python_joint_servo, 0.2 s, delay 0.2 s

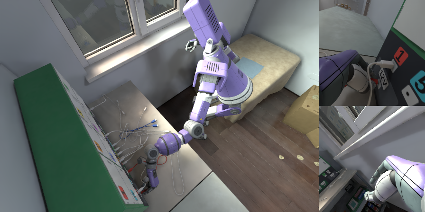R joints -9 16 62 136 111 -74 21, 277 -282 127, 22 91 -36, 97 -24 0, 13, tips 15 27 124, 15 66 125, 6 44 74, -10 41 66. L joints 34 54 36 63 -9 -71 131, 305 852 51, 43 65 -63, 86 -51 7, 0, tips 12 -40 123, 20 -60 127, 7 -45 64, -10 -43 57. Torso joints 343. Base. Camera 134 865 1006, 22 -50 -84, -95 -29 -7
right.servo_j([-0.150, 0.275, 1.075, 2.375, 1.933, -1.299, 0.362])
right.gripper.move(0.013)
right.move_thumb(0.015, 0.027, 0.124)
right.move_index(0.015, 0.066, 0.125)
right.move_middle(0.006, 0.044, 0.074)
right.move_ring(-0.010, 0.041, 0.066)
left.servo_j([0.587, 0.948, 0.621, 1.107, -0.150, -1.239, 2.281])
left.gripper.move(0.000)
left.move_thumb(0.012, -0.040, 0.123)
left.move_index(0.020, -0.060, 0.127)
left.move_middle(0.007, -0.045, 0.064)
left.move_ring(-0.010, -0.043, 0.057)
torso.move(0.343)
base.move(0.000, 0.000, 0.000)

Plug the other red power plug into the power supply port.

right.servo_j([-0.150, 0.275, 1.077, 2.376, 1.934, -1.299, 0.363])
right.gripper.move(0.012)
right.move_index(0.015, 0.067, 0.125)
right.move_middle(0.006, 0.043, 0.074)
left.servo_j([0.573, 0.956, 0.623, 1.108, -0.134, -1.227, 2.285])
left.gripper.move(0.017)
left.move_thumb(0.017, -0.023, 0.125)
left.move_index(0.014, -0.069, 0.126)
left.move_middle(0.007, -0.044, 0.074)
left.move_ring(-0.010, -0.040, 0.066)
